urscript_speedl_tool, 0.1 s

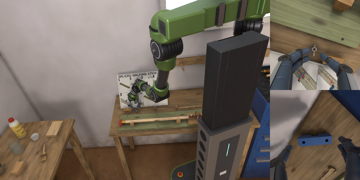R 606 1103 1404, 0 100 0, 63 0 -77, 124, tips 0 -71 146, 12 70 147, -12 70 147. L -168 1115 1251, 0 100 0, -99 0 -17, 26, tips 0 22 146, 12 -21 146, -12 -21 146. Base. Camera 1171, -9 60 80, 99 15 0

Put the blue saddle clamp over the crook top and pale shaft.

speedl(in_tool([0.002, -0.005, 0.075, 0.00, 0.00, 0.00]), a=5) # right
rq_move(4) # right
set_thumb([0.000, 0.000, 0.000]) # right
set_index([0.000, 0.000, 0.000]) # right
set_middle([0.000, 0.000, 0.000]) # right
speedl(in_tool([0.000, 0.000, 0.000, 0.00, 0.00, 0.00]), a=5) # left
rq_move(202) # left
set_thumb([0.000, 0.000, 0.000]) # left
set_index([0.000, 0.000, 0.000]) # left
set_middle([0.000, 0.000, 0.000]) # left
set_base([0.000, 0.000, 0.00])
